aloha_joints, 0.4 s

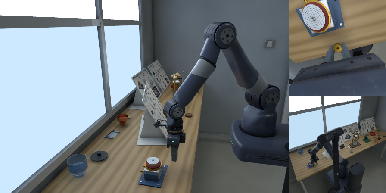R joints -32 46 95 0 40 -148, 424 226 871, -1 -1 -100, 0 -100 1, 25. Torso joints 545. Base. Camera 299 1043 1420, 28 -91 -31, -96 -28 -4
[-0.554, 0.801, 1.660, -0.003, 0.690, -2.588, 0.23, 0.545, 0.000, 0.000, 0.000]

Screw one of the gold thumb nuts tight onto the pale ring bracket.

[-0.553, 0.800, 1.661, -0.002, 0.689, -2.589, 0.00, 0.545, 0.001, -0.058, 0.000]
